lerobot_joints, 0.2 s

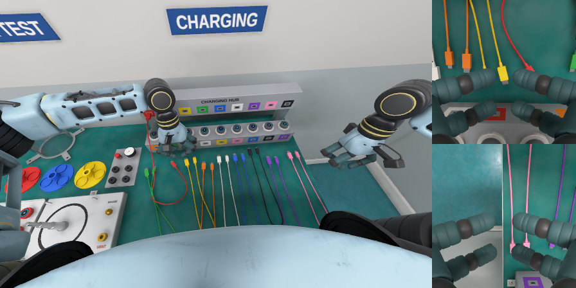R joints 89 106 -88 131 95 -100 -64, 269 -404 919, -20 0 -98, 0 100 0, 14, tips 19 -15 109, 19 15 109, -19 15 109, -19 -15 109. L joints 91 38 -97 110 102 -86 -20, 374 94 882, -24 -4 -97, 2 100 -4, 14, tips 19 15 109, 19 -15 109, -19 -15 109, -19 15 109. Torso joints 645. Base. Head -6 57. Camera 122 -8 1331, 53 -5 -84, -10 -100 0
{"right_j1.pos": 88.7, "right_j2.pos": 105.6, "right_j3.pos": -88.1, "right_j4.pos": 130.9, "right_j5.pos": 95.4, "right_j6.pos": -100.5, "right_j7.pos": -64.4, "right_grip.pos": 13, "right_thumb_x.pos": 18.6, "right_thumb_y.pos": -15.2, "right_thumb_z.pos": 109.1, "right_index_x.pos": 18.6, "right_index_y.pos": 15.0, "right_index_z.pos": 109.2, "right_middle_x.pos": -18.6, "right_middle_y.pos": 15.1, "right_middle_z.pos": 109.2, "right_ring_x.pos": -18.6, "right_ring_y.pos": -15.1, "right_ring_z.pos": 109.2, "left_j1.pos": 90.7, "left_j2.pos": 37.7, "left_j3.pos": -97.2, "left_j4.pos": 109.7, "left_j5.pos": 101.8, "left_j6.pos": -85.6, "left_j7.pos": -20.5, "left_grip.pos": 12, "left_thumb_x.pos": 18.6, "left_thumb_y.pos": 15.0, "left_thumb_z.pos": 109.2, "left_index_x.pos": 18.6, "left_index_y.pos": -14.7, "left_index_z.pos": 108.8, "left_middle_x.pos": -18.6, "left_middle_y.pos": -15.1, "left_middle_z.pos": 109.2, "left_ring_x.pos": -18.6, "left_ring_y.pos": 15.2, "left_ring_z.pos": 109.1, "t1.pos": 644.6, "forward.pos": 0.0, "left.pos": 0.0, "turn_left.pos": 0.0, "pan.pos": -5.7, "tilt.pos": 57.4}

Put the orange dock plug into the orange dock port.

{"right_j1.pos": 88.7, "right_j2.pos": 105.6, "right_j3.pos": -88.2, "right_j4.pos": 130.9, "right_j5.pos": 95.4, "right_j6.pos": -100.4, "right_j7.pos": -64.5, "right_grip.pos": 13, "right_thumb_x.pos": 18.6, "right_thumb_y.pos": -15.3, "right_thumb_z.pos": 109.1, "right_index_x.pos": 18.6, "right_index_y.pos": 14.9, "right_index_z.pos": 109.4, "right_middle_x.pos": -18.6, "right_middle_y.pos": 14.9, "right_middle_z.pos": 109.4, "right_ring_x.pos": -18.6, "right_ring_y.pos": -14.9, "right_ring_z.pos": 109.4, "left_j1.pos": 88.0, "left_j2.pos": 30.7, "left_j3.pos": -98.9, "left_j4.pos": 111.7, "left_j5.pos": 98.7, "left_j6.pos": -82.1, "left_j7.pos": -11.6, "left_grip.pos": 12, "left_thumb_x.pos": 18.6, "left_thumb_y.pos": 14.8, "left_thumb_z.pos": 108.7, "left_index_x.pos": 18.6, "left_index_y.pos": -14.9, "left_index_z.pos": 108.9, "left_middle_x.pos": -18.6, "left_middle_y.pos": -15.4, "left_middle_z.pos": 109.8, "left_ring_x.pos": -18.6, "left_ring_y.pos": 15.2, "left_ring_z.pos": 109.2, "t1.pos": 644.8, "forward.pos": 0.1, "left.pos": 0.0, "turn_left.pos": 0.0, "pan.pos": -5.6, "tilt.pos": 57.4}
